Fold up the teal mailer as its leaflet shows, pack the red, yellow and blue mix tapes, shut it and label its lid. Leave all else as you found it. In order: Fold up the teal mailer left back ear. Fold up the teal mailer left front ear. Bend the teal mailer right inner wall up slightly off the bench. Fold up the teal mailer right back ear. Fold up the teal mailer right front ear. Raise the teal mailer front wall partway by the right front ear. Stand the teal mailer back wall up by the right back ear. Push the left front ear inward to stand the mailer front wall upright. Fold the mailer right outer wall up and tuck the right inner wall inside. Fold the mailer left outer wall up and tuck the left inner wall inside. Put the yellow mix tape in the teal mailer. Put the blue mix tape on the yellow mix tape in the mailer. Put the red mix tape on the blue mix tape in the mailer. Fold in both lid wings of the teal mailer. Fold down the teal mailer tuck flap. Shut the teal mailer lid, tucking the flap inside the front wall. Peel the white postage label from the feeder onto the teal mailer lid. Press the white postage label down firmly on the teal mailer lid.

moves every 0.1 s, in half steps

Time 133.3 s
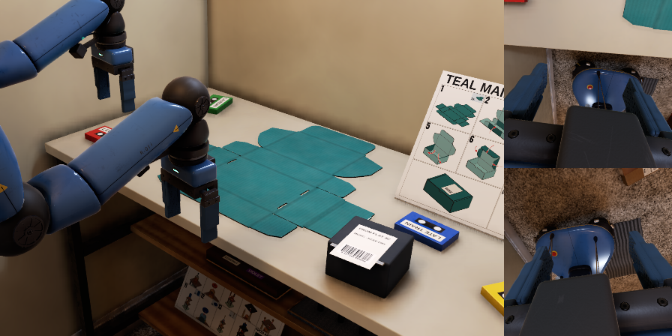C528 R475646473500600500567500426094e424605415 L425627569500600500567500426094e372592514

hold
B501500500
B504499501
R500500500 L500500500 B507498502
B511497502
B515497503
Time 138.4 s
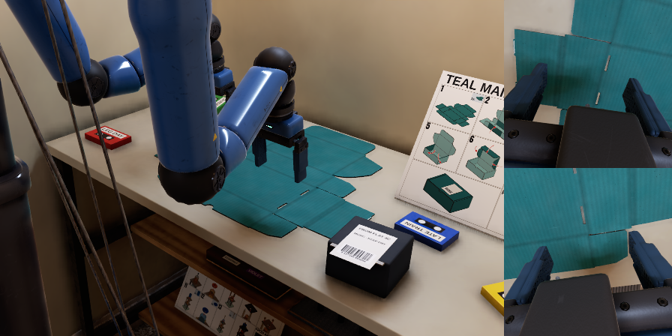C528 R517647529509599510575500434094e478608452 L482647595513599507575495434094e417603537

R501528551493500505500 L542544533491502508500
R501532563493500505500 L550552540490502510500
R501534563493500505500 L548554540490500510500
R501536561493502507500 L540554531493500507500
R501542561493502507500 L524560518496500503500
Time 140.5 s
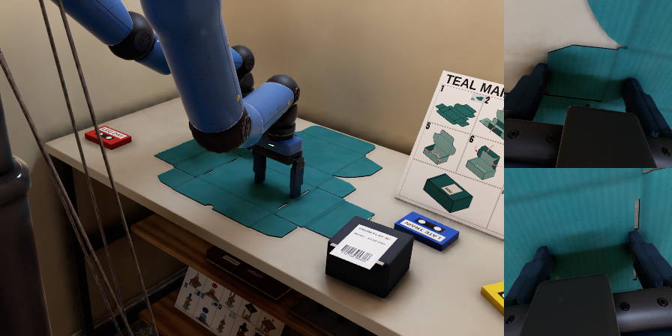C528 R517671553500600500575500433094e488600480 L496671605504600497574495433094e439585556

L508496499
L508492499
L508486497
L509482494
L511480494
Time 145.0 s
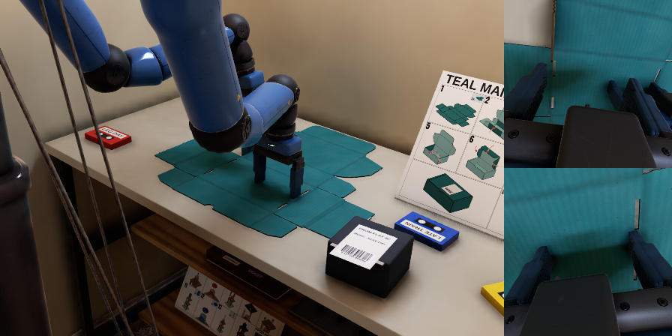C528 R517671553500600500574500433094e488600480 L500647586520598494572481433094e428597542

L396512500502498512500
L390520487502498512500
L393528468502500512500
L401536448502500512500
L413542436502500512500
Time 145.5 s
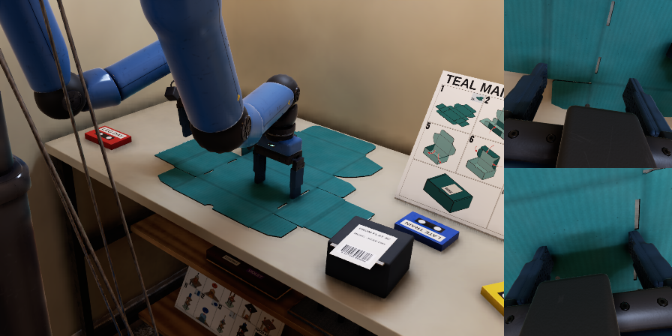C528 R517671553500600500574500433094e488600480 L471654577510599497574490433094e409606529

L425550432500500510500
L438554438499500508500
L458560457499500506500
L480562477499500504500
L495546493
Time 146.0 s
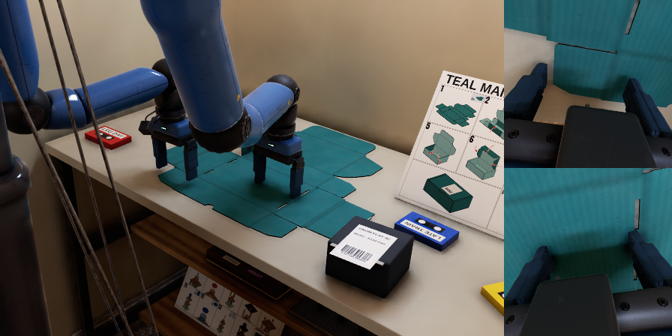C528 R517671553500600500574500433094e488600480 L458669564504600497574495433094e395609516

L500526502
L501514504
L503510504
hold
hold
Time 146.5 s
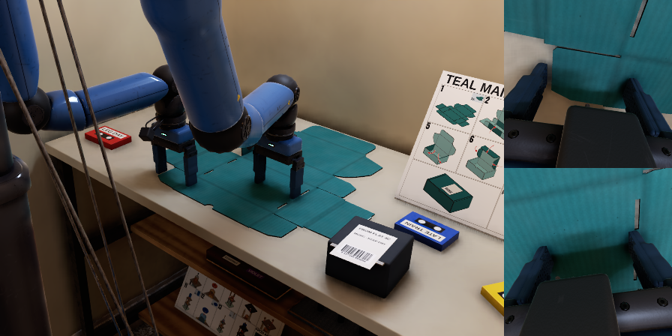C528 R517671553500600500574500433094e488600480 L458671564504600497574495433094e395609516

L509504496
L517502491
L515500493
R500522498 L509496496
L508490499
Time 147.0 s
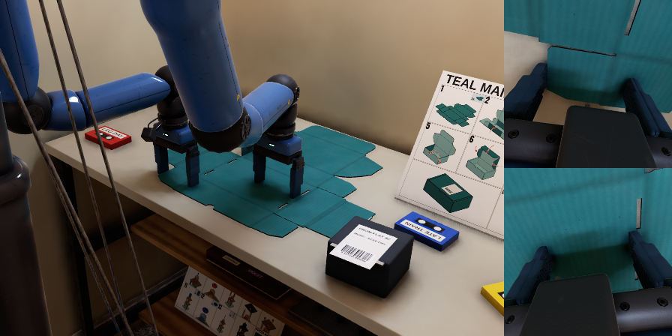C528 R517671553500600500575500434094e488600480 L459670563503600497574496433094e395609516

L510484498
L511480496
L513478494
L515476493
L519472491
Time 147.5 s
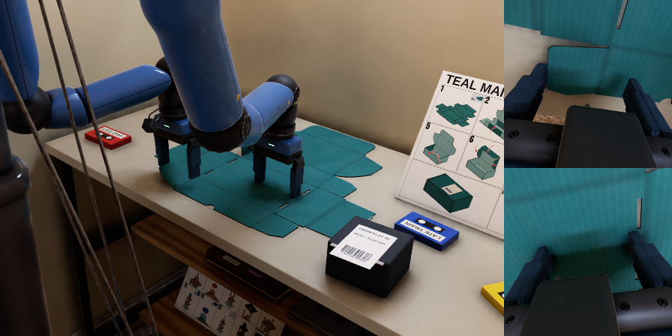C528 R517671553500600500575500434094e488600480 L460664562503600497575496433094e395609516

L522472488
L526474485
L529476481
L525480483497502494500
L499488504491502485500
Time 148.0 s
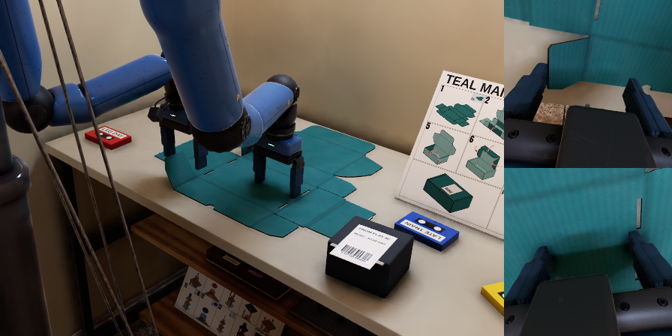C528 R517671553500600500575500434094e488600480 L464657558505600497574495433094e397608517

L471498530488502476500
L460514538487502474500
L465532531485502474500
L482542515488502476500
L502542500490500479500
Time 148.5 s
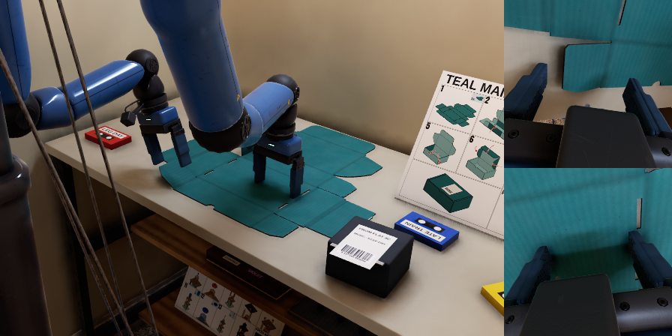C528 R517671553500600500575500434094e488600480 L456663564528595485569469434094e391609511

L518526485494500489500
L527504479
L529478481
L526460485
L531458480
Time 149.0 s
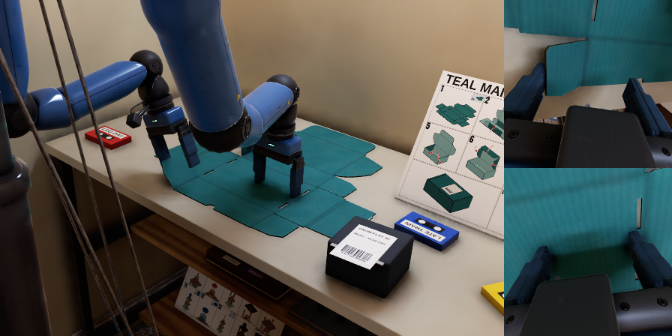C528 R517671553500600500575500434094e488600480 L462659559531594484568466435094e390608511

L536462473
L539472469
L539484467
L540494464
L541504466
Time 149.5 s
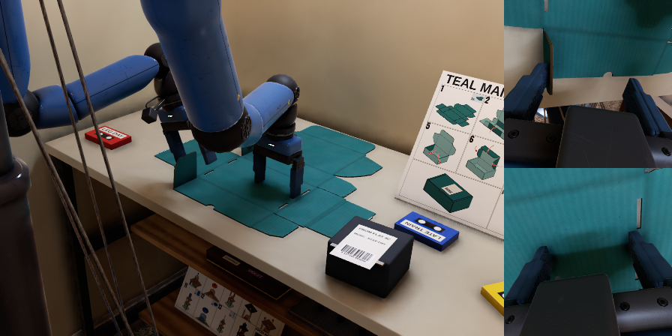C528 R517671553500600500575500434094e488600480 L473654549531594484568467435094e391609513

L539516469
L536526473
L531532478
L523536484
L514538489
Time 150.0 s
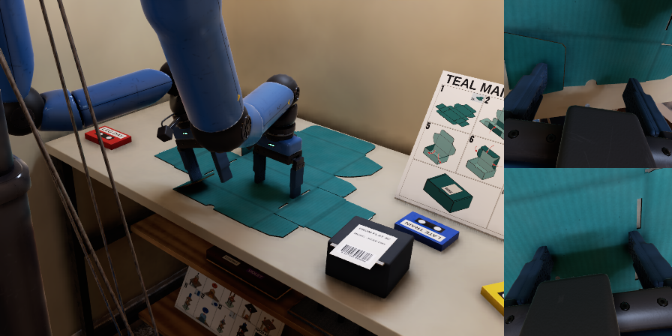C528 R517671553500600500575500434094e488600480 L480661542531594484568466435094e393609514

L509534496
L504522501
L502508502
hold
hold
R499502496 L504488501
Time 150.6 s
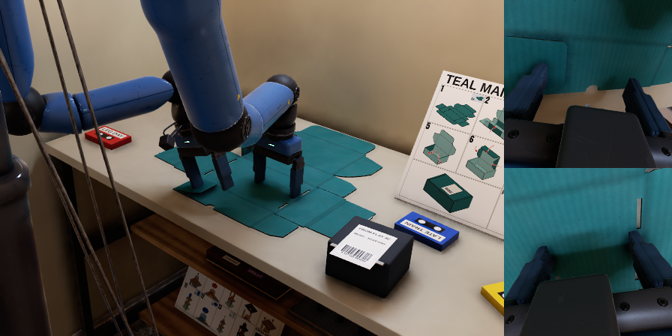C528 R517671553500600500575500434094e488600480 L481665542531594484568466435094e393609514

R503480493 L504472501500500500500
R521456482 L499454506502498502500
R537444469502500500476 L490442512505498505500
R535464467 L485438531510498510500
R528488473 L487444551513500514500
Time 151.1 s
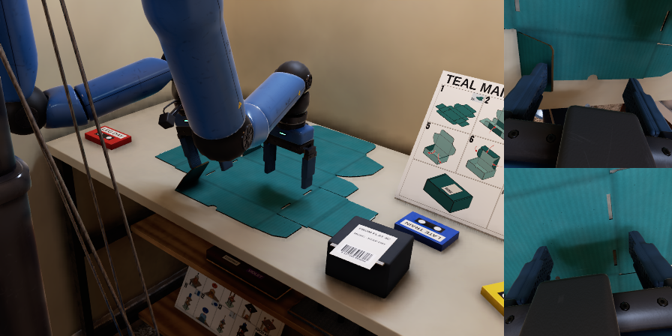C528 R523662547500600501575501434094e489602475 L479652546527596488570472434094e395609515

R526500477 L505466550512516508500
R526502477500500502500 L523490541509532503500
R528502473 L533500539508544501500
R529500468500500502500 L539500538510552498500
R533498466 L541502535511556496500
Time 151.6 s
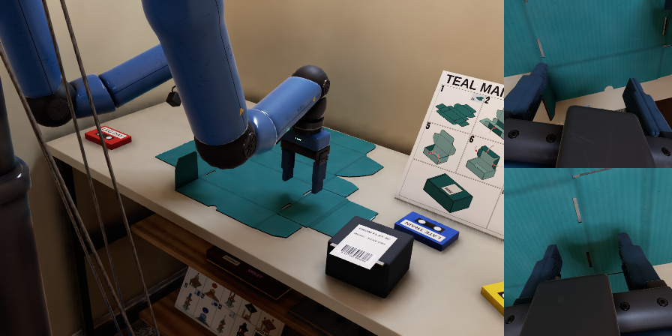C528 R531662540498600501575502434070e491603471 L486647558521597490546481413094e407607523

R534498463502500502500 L538508532511558496500
R536500463 L534512522511560494500
R536500463502500502500 L531516515511560492500
R536500463 L528522507509560492500
R536502463500500502500 L527526501509560492500
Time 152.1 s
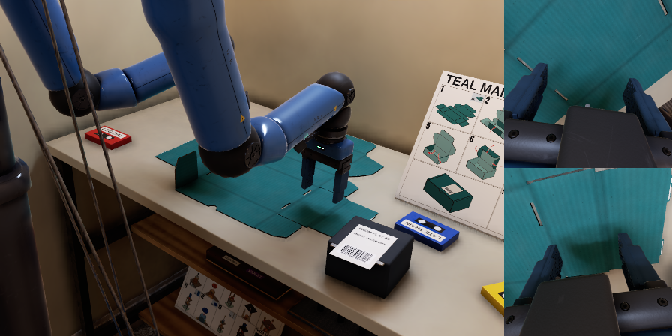C528 R541662530497600503575505434070e492604466 L495652564520597488490489401094e416605529

R536502463 L524526498508560490500
R534502465502500502500 L524528496506560491500
R531506468 L525534493507556493500
R528510473 L525540493507550493500
R520518478 L523548490505532493500
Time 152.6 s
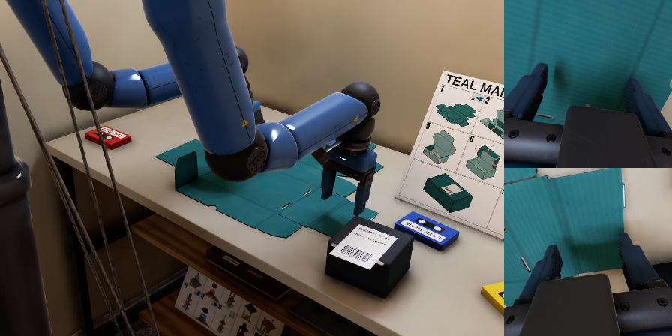C528 R550663521495600505575507434070e495604463 L502661562519597483439498421094e422602532

R514524485500500500500 L518552487502516498500
R507526493 L509540492
R502526498 L502524498
R500522500 L500516500
R500516500 L500516500
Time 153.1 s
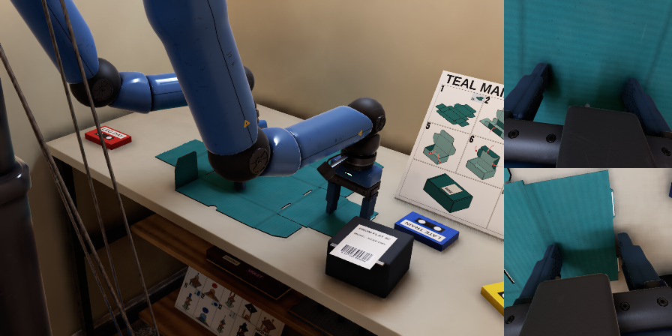C528 R552670519495600505575507434070e496604463 L505670561519597483433500425093e425601532

R500512500 L498518500500500500500
R500508502 L498522500
R503506504 L498524500500500500500
hold
hold
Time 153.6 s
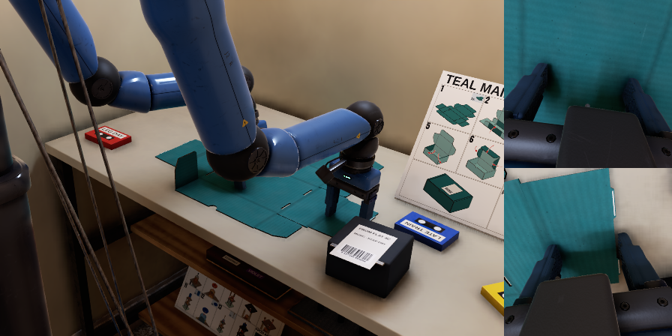C528 R552671518496600504575506434070e496604463 L505670561520597483433500425093e425601533

R497504509
R492500512
R492498512
R495496509
R495492509
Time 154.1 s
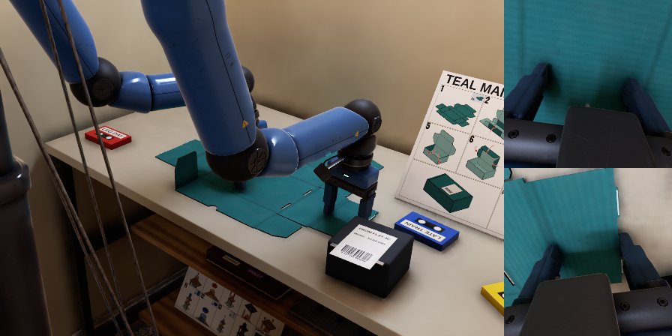C528 R551670519496600504575506434072e495604463 L505670561519597483433500425093e425601533

R495488509
R494484509
R492480512
R490476514
R487474517
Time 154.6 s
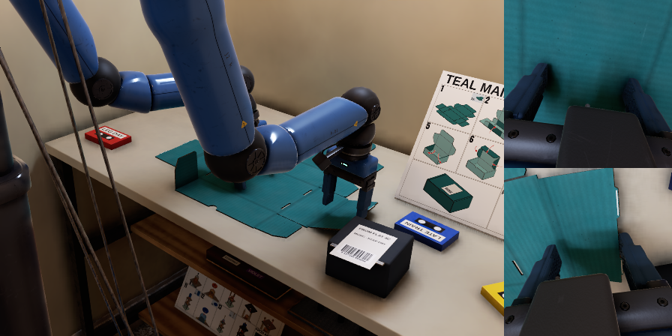C528 R550664520497600504575505434072e495604463 L505670561519597483433500425093e425601533

R483474519
R481476520503500504494
R480480522
R478482524501498504488
R476486525
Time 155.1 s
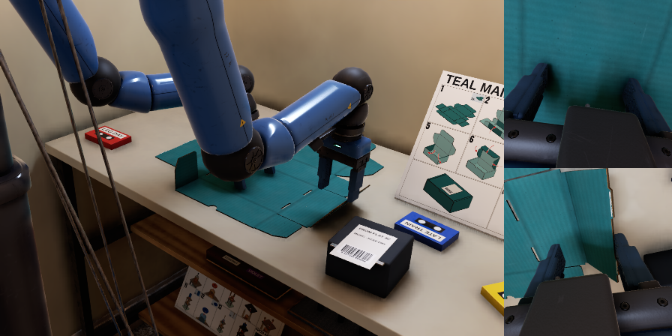C528 R546656523497600503575504434062e494604464 L505670561519597483433500425093e425601533

R474494527503500506492
R476498527
R478502524
hold
R495510509
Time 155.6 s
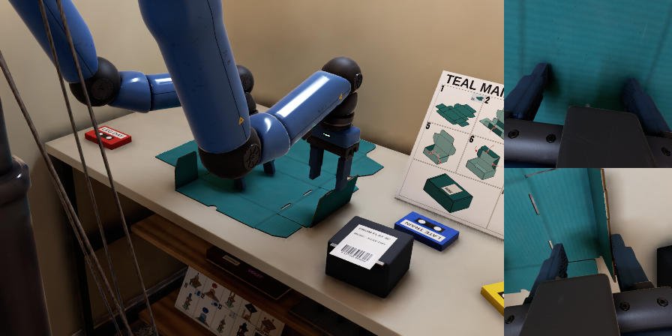C528 R541653527496600504575505434055e493604465 L505670561519597483433500425093e425601533

hold
hold
R511494518504498499539
R527478536503496495500
R535482561504498497500
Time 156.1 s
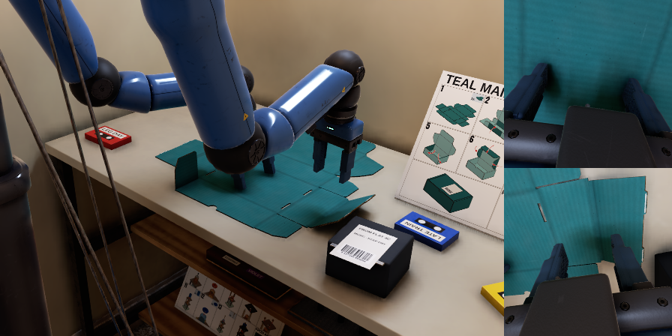C528 R545650532498600505576505435054e495603468 L505670561519597483433500425093e425601533

R537500581502500500500
R537518591
R533532592498500500500
R522552575496500503500
R511568553496500503500
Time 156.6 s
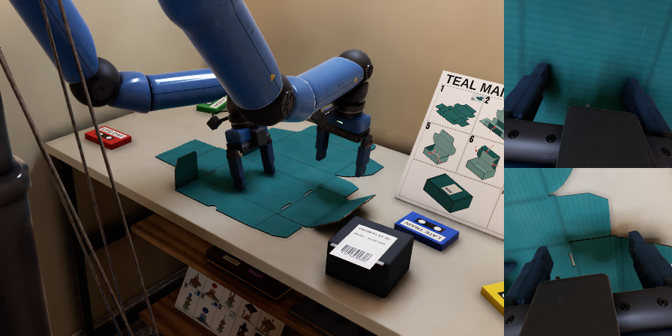C528 R552658554497600504576505435094e506590487 L505670561519597483433500425093e425601533

R505570530498500502500
R502564512
R503548504
R503528504
R503516504
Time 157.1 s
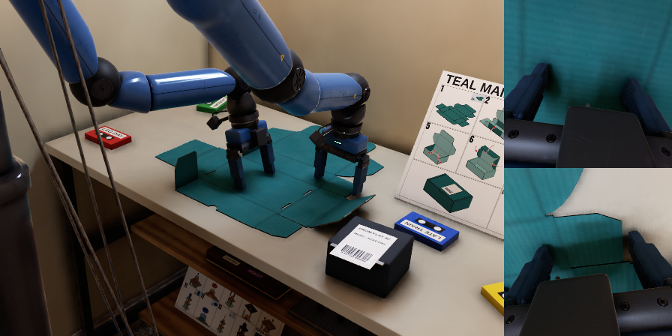C528 R552670556496600504576505435094e511583494 L505670561519597483433500425093e425601533

R502512502
hold
R505506503
hold
hold
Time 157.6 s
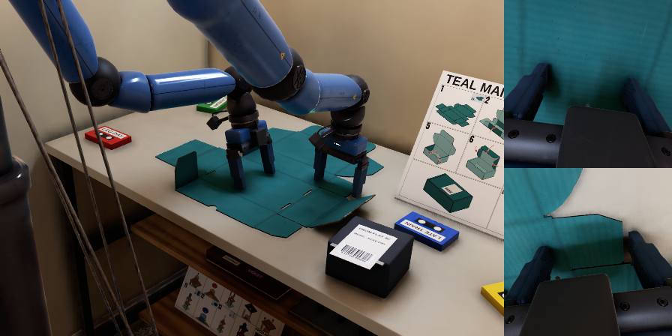C528 R552671556496600503576505435094e511582495 L505670561519597483433500425093e425601533

R496504511
R489502516
R490498514
R495496509
R495492507
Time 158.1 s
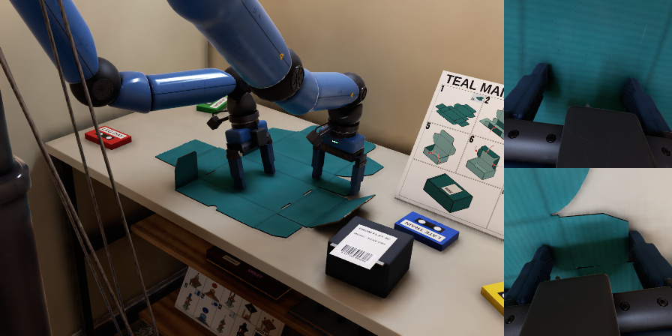C528 R551670557497600503576504435094e510583495 L505670561519597483434500425093e425601533

R495488509
R494484509
R492480512
R488478512
R486476515
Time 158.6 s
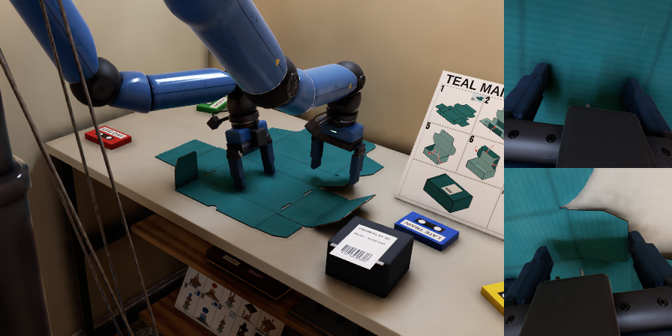C528 R550664559497600503576504435094e508585494 L505670561519597483434500425093e425601533

R483476519
R480476522
R476480525
R481484520505498503500
R506492501518498507500
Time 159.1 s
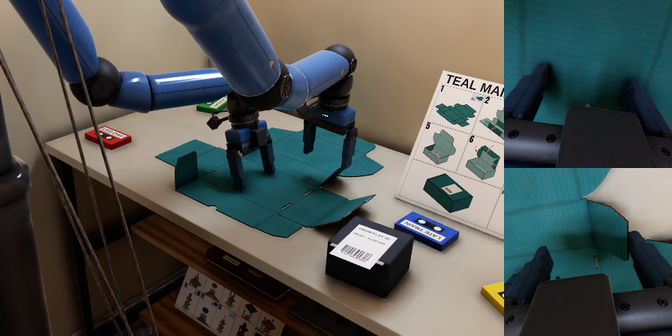C528 R545656562497600505576505435094e505586494 L505670561519597483434500425093e425601533

R537502477530498509500
R547518465534498508500
R539534471534498506500
R518544487534496506500
R498544502529496505500
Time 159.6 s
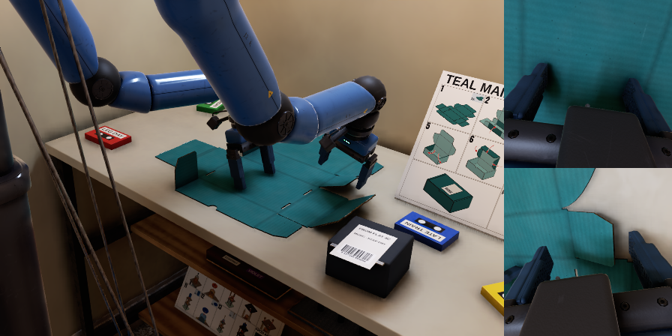C528 R553663555490593536577530443094e506595478 L505670561519597483434500425093e425601533

R485528517517498503500
R478506524
R479480528
R483462527
R477458531
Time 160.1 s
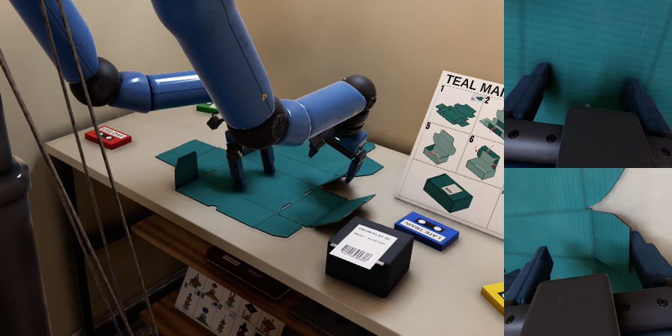C528 R547659561489591540576533445094e503597477 L505670561519597483434500425093e425601533

R471464532
R463474533494498503500
R460484536493498505500
R462496537493500507500
R464508537491500508500
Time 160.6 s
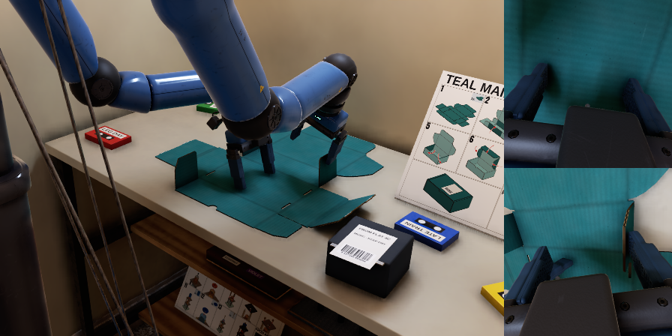C528 R536654570486592535575533443094e501595483 L505670561519597483434500425093e425601533

R466518535491500508500
R469526534491500508500
R477532529493500507500
R482536524495500507500
R488538514497500505500
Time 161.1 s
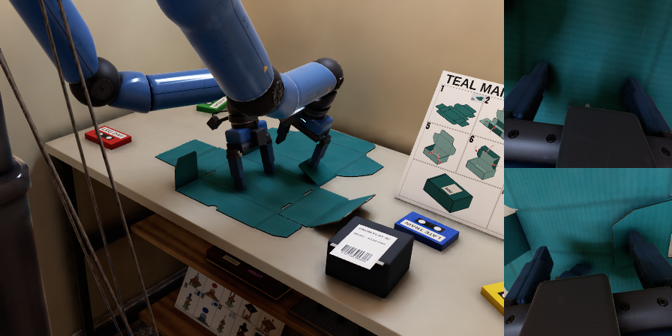C528 R529661577480594529574534441094e502589492 L505670561519597483434500425093e425601533

R495536509
R501524504
hold
hold
R502490502
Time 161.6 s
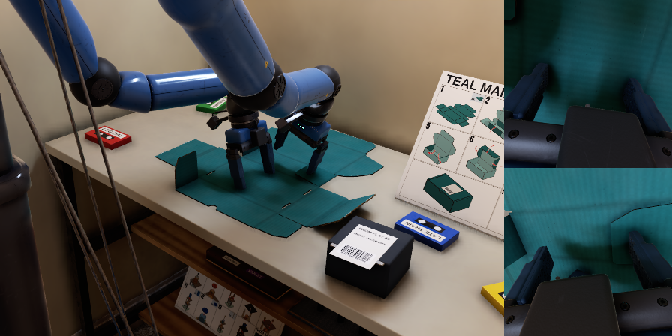C528 R528664578480594529574534441094e503587495 L505670561519597483434500425093e425601533

R502472502
R508456499498500498500
R514448489493500495500
R517444469490502490500
R515448445487502486500
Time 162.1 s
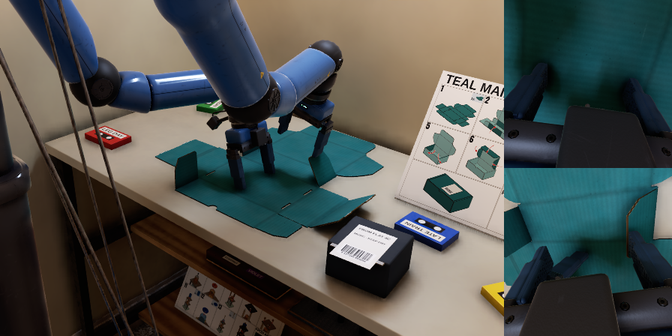C528 R531650572486596524575526439094e500591490 L505670561519597483434500425093e425601533

R514470430490502488500
R515494422494502489500
R516508410496500491500
R512512398494500491500
R497520391492502491500
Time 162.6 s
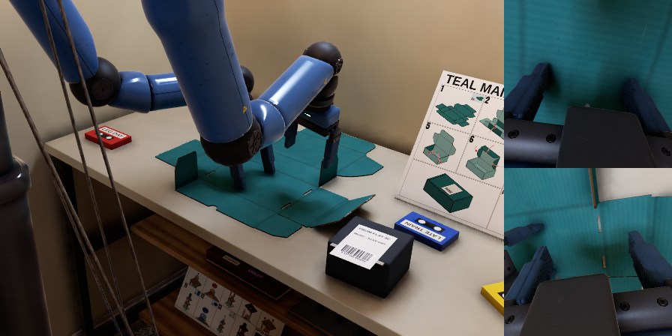C528 R533648547497598519576515437094e493602472 L505670561519597483434500425093e425601533

R480528390491502494500
R461538397487500498500
R447544408484500503500
R441550417483500505500
R445554431485500505500
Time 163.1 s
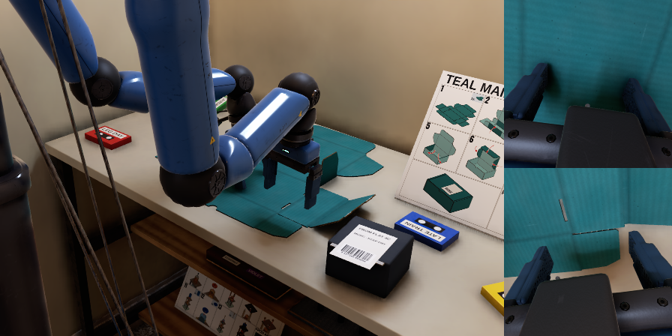C528 R520659519497600507576507435094e479608451 L505670561519597483434500425093e425601533

R463560454490500502500
R482562477494500501500
R495546493
R500526500
R503514504
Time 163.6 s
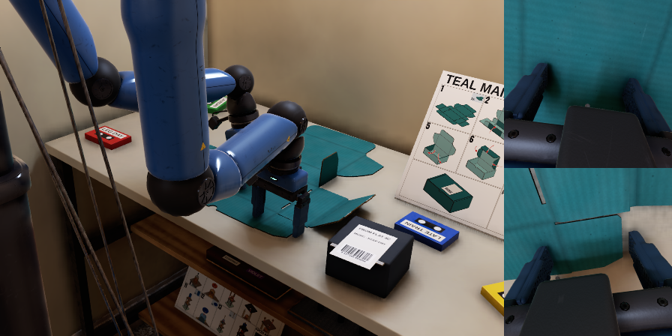C528 R516671514497600503576505435094e475609445 L505670561519597483434500425093e425601533

R503510504
R505506503
hold
hold
R494504511
R487500517
